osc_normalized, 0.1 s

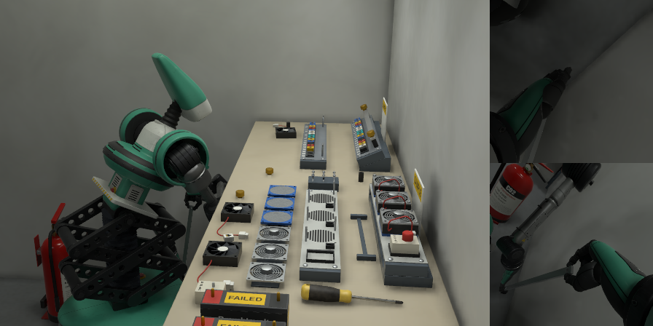R 381 272 472, -1 40 -92, -61 72 32, 4, tips 14 33 124, 18 60 125, 7 45 63, -10 43 56, -22 42 51. L 335 373 161, 63 70 -34, 22 26 94, 29, tips 55 -104 74, 27 -143 97, 4 -153 102, -17 -145 98, -40 -123 85. Base. Camera -594 -2094 1509, 44 84 -31, 88 -47 -1

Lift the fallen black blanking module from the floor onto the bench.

[0.002, 0.007, -0.025, -0.004, 0.001, -0.058, 1.00, 0.000, 0.000, 0.000, 0.000, 0.000, 0.000, 0.000, 0.000, 0.000, 0.000, 0.000, 0.000, 0.000, 0.000, 0.000, 0.002, 0.004, -0.034, 0.008, -0.003, 0.003, 0.39, 0.000, 0.000, 0.000, 0.000, 0.000, 0.000, 0.000, 0.000, 0.000, 0.000, 0.000, 0.000, 0.000, 0.000, 0.000, 0.000, 0.000, 0.000]
